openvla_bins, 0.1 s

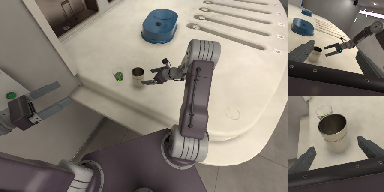R 29 -130 846, -68 -3 73, 52 -71 46, 110. L -301 -12 455, 73 -53 43, 68 49 -54, 110. Camera 768, 0 -55 -84

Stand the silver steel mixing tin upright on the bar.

134 126 117 128 128 128 255 128 128 128 128 128 128 255
